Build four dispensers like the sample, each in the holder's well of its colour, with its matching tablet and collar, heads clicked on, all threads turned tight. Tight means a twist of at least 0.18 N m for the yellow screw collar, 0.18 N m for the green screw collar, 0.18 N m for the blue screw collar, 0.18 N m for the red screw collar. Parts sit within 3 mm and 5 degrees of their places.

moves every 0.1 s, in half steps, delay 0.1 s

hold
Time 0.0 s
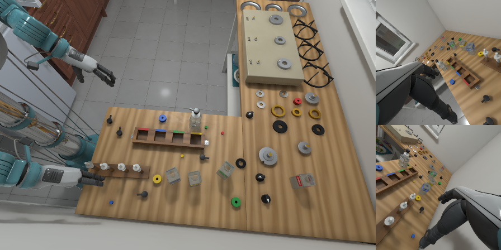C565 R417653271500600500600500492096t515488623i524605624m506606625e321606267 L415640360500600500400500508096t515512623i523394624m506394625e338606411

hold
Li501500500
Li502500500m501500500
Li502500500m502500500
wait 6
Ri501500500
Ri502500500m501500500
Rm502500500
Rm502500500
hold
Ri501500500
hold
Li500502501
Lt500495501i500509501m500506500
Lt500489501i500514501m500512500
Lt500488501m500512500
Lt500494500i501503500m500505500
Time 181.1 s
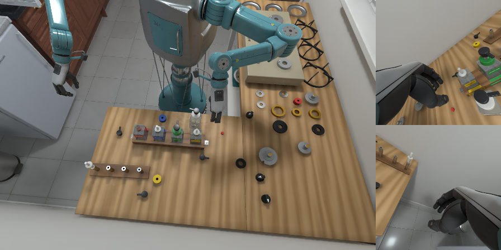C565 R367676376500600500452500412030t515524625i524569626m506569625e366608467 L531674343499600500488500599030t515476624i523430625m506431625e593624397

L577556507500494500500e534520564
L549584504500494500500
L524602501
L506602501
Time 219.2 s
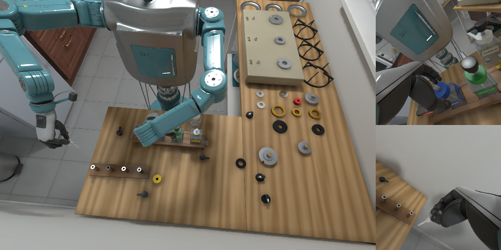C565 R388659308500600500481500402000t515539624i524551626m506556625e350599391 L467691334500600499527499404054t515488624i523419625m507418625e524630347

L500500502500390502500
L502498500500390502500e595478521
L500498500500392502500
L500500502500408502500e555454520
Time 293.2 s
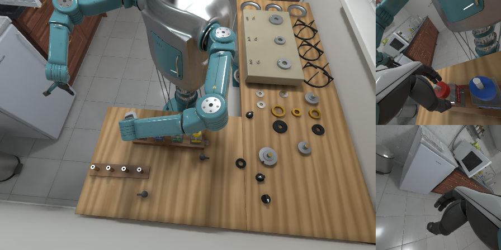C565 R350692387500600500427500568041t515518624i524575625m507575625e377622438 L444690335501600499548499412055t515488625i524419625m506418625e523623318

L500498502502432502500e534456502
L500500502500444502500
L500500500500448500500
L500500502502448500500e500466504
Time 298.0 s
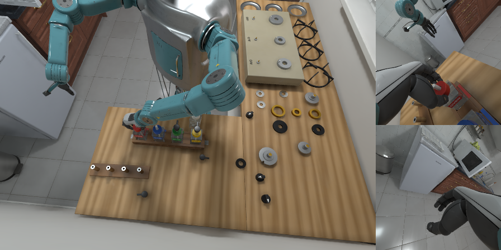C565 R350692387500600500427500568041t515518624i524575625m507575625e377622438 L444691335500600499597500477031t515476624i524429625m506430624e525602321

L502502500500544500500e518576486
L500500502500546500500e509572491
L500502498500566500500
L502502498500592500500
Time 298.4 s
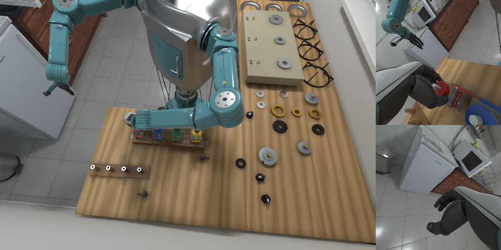C565 R350692387500600500427500568041t515518624i524575625m507575625e377622438 L444691336500600500585500447031t515476624i524429625m506430624e530619317

L500502502500608500500
L498502502500612500500
L500502500500612500500e392512525
L500502500498612500500
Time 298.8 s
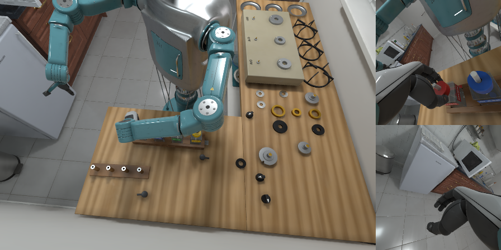C565 R350692387500600500427500568041t515518624i524575625m507575625e377622438 L444691335500600500526500403031t515476624i524429625m506430624e515628319

L500502500498614500500e398494540
L502502500498612498500
L502502500498598498500e432490538
L502502500498580498500t501479494i498512497m500509497
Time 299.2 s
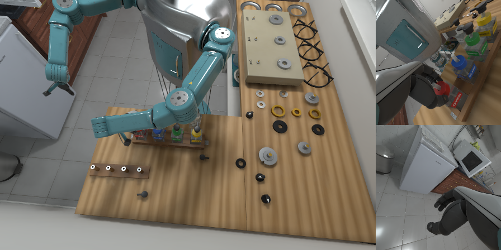C565 R350692387500600500427500568041t515518624i524575625m507575625e377622438 L444691336499600501446501416031t515476624i524429625m506430625e495628327

L502502498496550498500t500491498i499505499m500504499
L502502498496522500500t500501500i500499500m500499500
L502502496498510500500t500501500
L500500498498506500500t500501500i500498500m500498500
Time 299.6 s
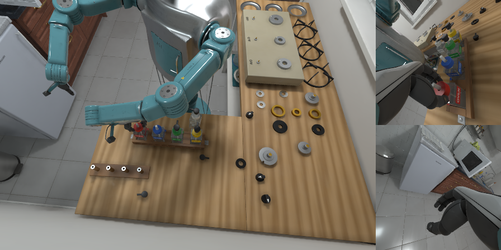C565 R350692387500600500427500568041t515518624i524575625m507575625e377622438 L444691336500600500418500443033t515477624i524428625m506429625e488627331

Lt500501500i500498500m500497500
L500500500t500504500i500496500m500495500
Lt500510500i500492500m500491500
Lt500508500m500493500
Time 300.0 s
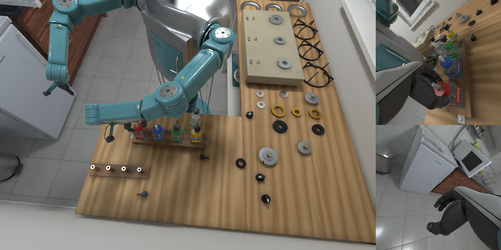C565 R350692387500600500427500568041t515518624i524575625m507575625e377622438 L444691336500600500416500446039t515480624i524425625m506426625e488627331

Li500496500
Lm501499500
L500500498500478500500
L500500498500450500500
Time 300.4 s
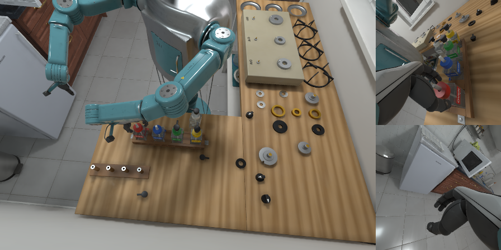C565 R350692387500600500427500568041t515518624i524575625m507575625e377622438 L444691336500600500416500446053t515487624i524419625m506419625e488627331

L500502500500422500500e539502475
L502500500500402500500
L502500500500394500500e580498460
L500500500502390502500
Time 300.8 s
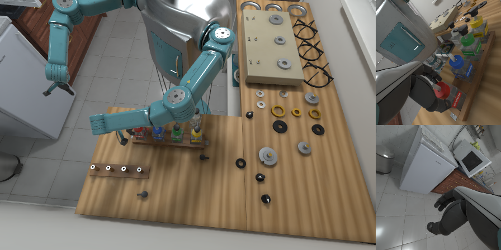C565 R350692387500600500427500568041t515518624i524575625m507575625e377622439 L444691335500600499456499410054t515488624i524419625m507419625e497628326

L500500500502390502500e603492466
L500500500502390500500
L500498500500390500500e596478481
L500498500500390502500
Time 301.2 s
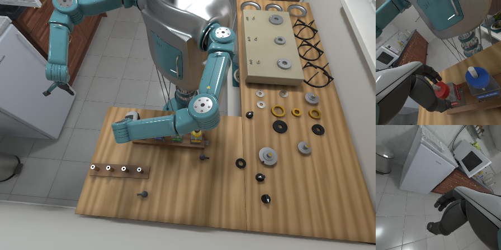C565 R350692387500600500427500568041t515518624i524575625m507575625e377622438 L444691335501600499536499407054t515488624i524419625m507419625e517626319

L500500502500408502500e564458496
L500500502500428502500
L500500502500440502500e513446505
L500500500500442500500
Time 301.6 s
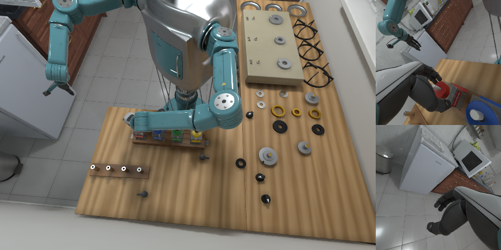C565 R350692387500600500427500568041t515518624i524575625m507575625e377622438 L444691335501600499587499451054t515488624i524419625m507419625e530618317

L500498500502446500500e493452509
Re504492500 L500496504502450500500e504486504
Re502498500 L504502504500452500500e513524494
L500502498500450500500e517546492
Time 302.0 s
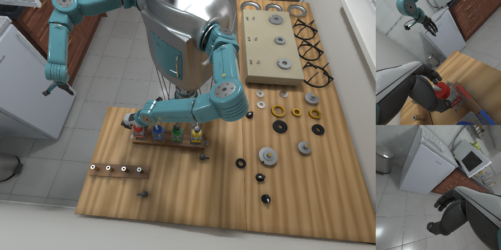C565 R350691387500600500427501568041t515518624i524575625m507575625e377622439 L444691336500600500599500484054t515488624i524419625m507419625e530609319

L498500496500440500500
L498500498500422500500
L498498500498406502500
L498498498498396502500
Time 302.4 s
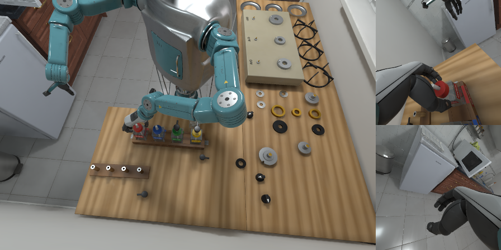C565 R350692387500600500427500568041t515518624i524575625m507575625e377622438 L445691336501600500594499534054t515488624i524419625m507419625e531617317

L498500498500390500500e409516511
L498502500500390500500
L500500502498390498500e398518526
L502502502500390498500e405518531
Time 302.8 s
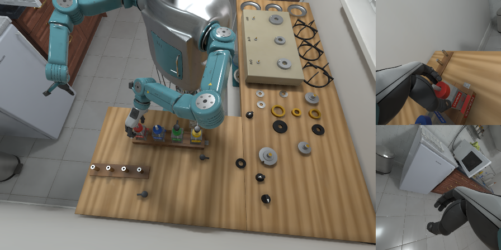C565 R350692387500600500427500568041t515518624i524575625m507575625e377622438 L444691335499600500541500591054t515488624i524419625m507419625e514622319

L500502502500394498500t500496500i500504500m500503500e412496537
L500500502500412498500t500495500i500502500m500502500e430472535
L500498500500434498500t500499500i500501500m500500501e449464530
L500500500500462500500t500496500i500505500m500504500
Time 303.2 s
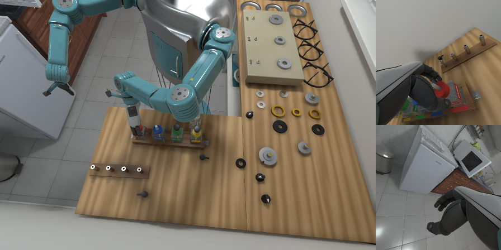C565 R350692387500600500427500568041t515518624i524575625m507575625e377622438 L444691336500600500468500595049t515485624i524421625m507421625e496622326

L500500500500486500500t500491500i500510500m500510500
L500500500500494500500t500489500i500512500m500512500e493494505
Lt500497500i500502500m500502500e495488505
L500500500500498500500t501489497i499505498m499503498
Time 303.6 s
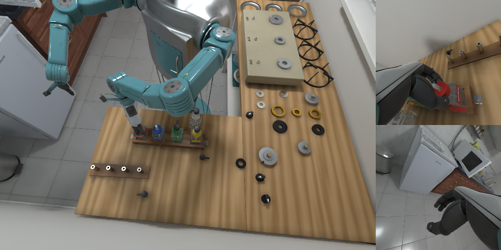C565 R350692387500600500427500568041t515518624i524575625m507575625e377622438 L444691336500600500450500587035t515478624i524428626m507429625e492619329

Lt502479494i498510497m499507497
Lt502476493i498513497m499510497
Lt502477493i498515496m500511496
L500498500500508500500i499516496
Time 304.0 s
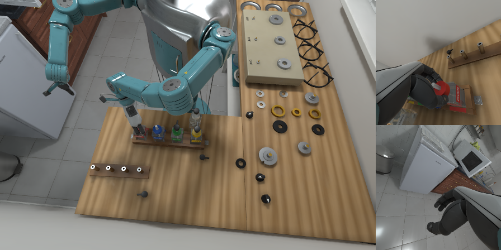C565 R350692387500600500427500568041t515518624i524575625m507575625e377622438 L444691336500600500450500586032t515476624i524428625m506429624e492618329

L500500500500534500500t502477493
L500500500500562500500m500510497
L500500500500586500500e546474478
L500500500500602500500
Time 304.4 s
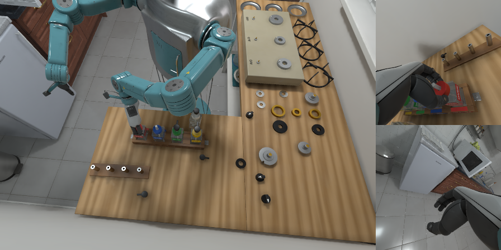C565 R350692387500600500427500568041t515518624i524575625m507575625e377622438 L444691336500600500472500596031t515476624i525429625m506430624e495617327

L500500500500608500500e579476470
L502500500500608500500
L502500500500608500500e594486477
L500500500502608500500
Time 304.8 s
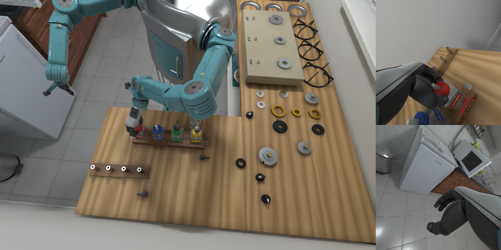C565 R350692387500600500427500568041t515518624i524575625m507575625e377622438 L444691336500600500548500588031t515476624i525429625m506430624e511612321

L500500500502606500500e587502488
L500502500502598500500
L502502500500572502500
L498500500500548502500
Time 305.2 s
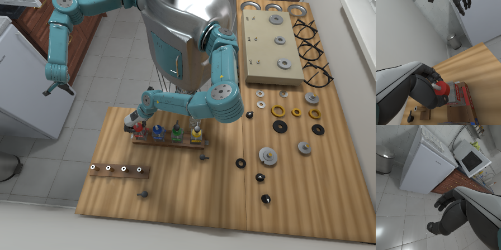C565 R350692387500600500427500568041t515518624i524575625m507575625e377622438 L444692336501600500596499528031t515476624i525429625m506430624e528610319

L498500500502538500500
L500500500502536498500
L500500498500536500500
L498500498498536500500e488492503
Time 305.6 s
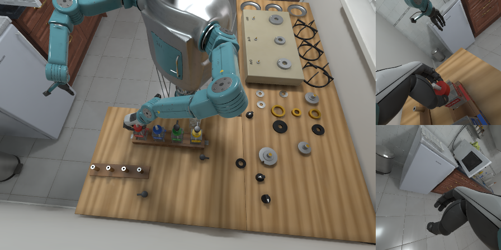C565 R350692387500600500427500568041t515518624i524575625m507575625e377622438 L444692336500600500600500496031t515476624i525429625m506430624e527604320

L498500498498540500500
Re500500500 L500502500500546500500e532580478
L502500502502548500500e524588481
L502500500500548500500e511576489
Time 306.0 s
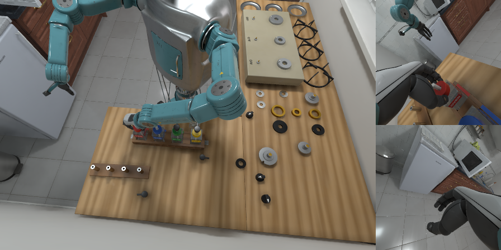C565 R350692387500600500427500568041t515518624i524575625m507575625e377622438 L444692335500600499594500467031t515476624i525429625m506430624e529610319

L500500500500560500500e493572495
L500500500500584500500
L500502502500602500500
L498502500500610500500
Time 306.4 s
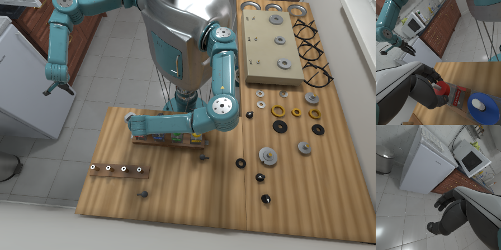C565 R351692387500600500427500568041t515518624i524575625m507575625e377622438 L444692335501600500569499427031t515476624i525429625m506430624e527625317

L500502500500612500500t503476493i497515496
L500500502500610500500e399506530
L500500502498602500500
L500500500498586500500e425488531
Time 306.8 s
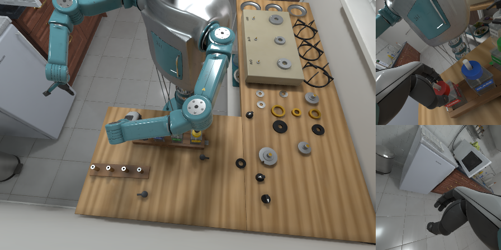C565 R350692387500600500427500568041t515518624i524575625m507575625e377622438 L444692335500600501494501400031t516476624i524429625m506430624e507630322

L502500500498560498500
L502500500498530498500t497475493m501507498
Lt494475492
Lt492475492
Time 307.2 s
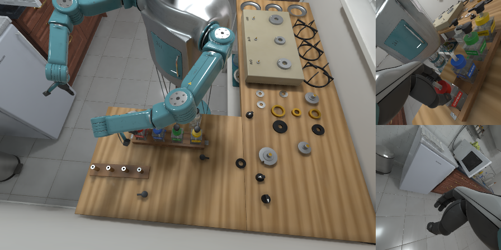C565 R350692387500600500427500568041t515518624i524575625m507575625e377622438 L444692336500600501452501412030t523476624i523429625m506433624e496629326

hold
Lt490476492
hold
hold
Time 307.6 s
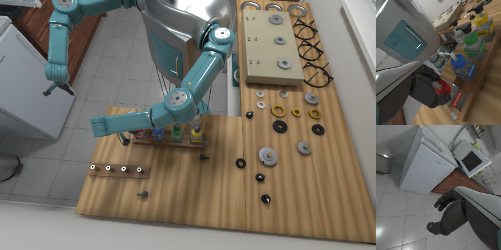C565 R350692387500600500427500568041t515518624i524575625m507575625e377622438 L444692336500600501452501412031t522476624i523429625m506432624e496629326

Lt490476492
hold
Lt489476492
hold
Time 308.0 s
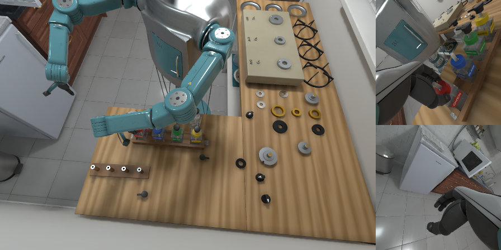C565 R350692387500600500427500568041t515518624i524575625m507575625e377622438 L444692336500600501452501412031t521476624i523429625m506432625e496629326

Lt494486497i500508499m501504499
Lt500499500i500501500m500501500
Lt501501500i500499500m500499500
Lt500501500i500498500m500498500
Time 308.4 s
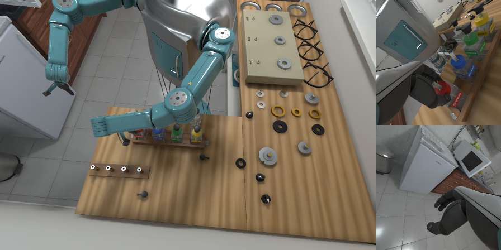C565 R350692387500600500427500568041t515518624i524575625m507575625e377622438 L444692336500600501452501412033t522478624i523428626m506432625e496629326

Lt499501500i500498500m500497500
Lt499502500i500497500m500497500
Lt497508500i500492500m500490500
Lt495509500m501490500
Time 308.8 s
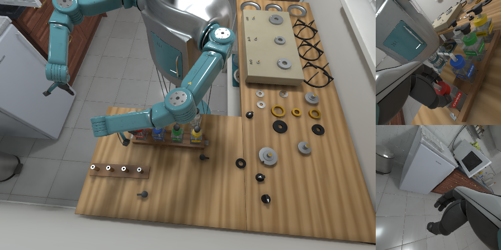C565 R350692387500600500427500568041t515518624i524575625m507575625e377622438 L444692336500600500451500413037t521480624i523426626m506428625e495629326

hold
Lt497503500
hold
Lt499500500
hold
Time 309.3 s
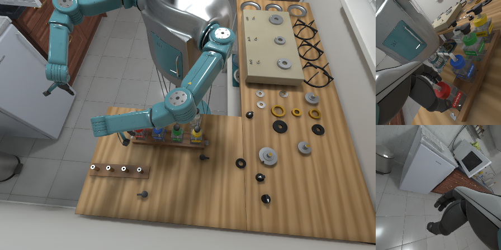C565 R350692387500600500427500568041t515518624i524575625m507575625e377622438 L444692336500600500451500413054t516488624i524419625m507419625e495629326

hold
L500474500t499500500
L500444498
L502418498e510452497
L501408494500494500500t500497500i500503500m500502500
